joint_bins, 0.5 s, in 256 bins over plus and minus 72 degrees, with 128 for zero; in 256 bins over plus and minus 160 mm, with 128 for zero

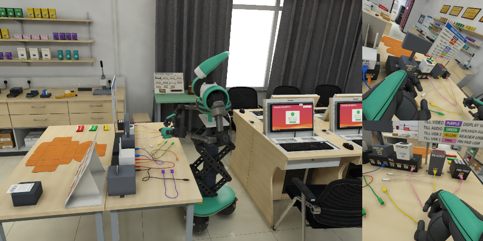R joints -32 28 -1 140 28 -53 37, 325 -140 64, 5 52 -85, 100 -9 0, 10, tips 17 29 106, 18 65 107, 7 43 74, -10 40 66, -21 39 59. L joints -4 32 29 107 101 -84 12, 396 286 217, -14 -90 -40, -99 15 1, 10, tips 17 -29 106, 17 -65 108, 7 -44 74, -10 -40 66, -21 -39 59. Torso joints 299. Base. Camera 590 1989 934, -16 -92 -35, -99 16 3

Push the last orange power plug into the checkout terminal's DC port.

128 128 128 128 128 128 128 28 128 128 128 128 128 128 128 128 128 128 128 128 128 128 128 128 128 128 128 128 128 128 27 128 128 128 128 128 128 128 128 128 128 128 128 128 128 128 128 128 199 128
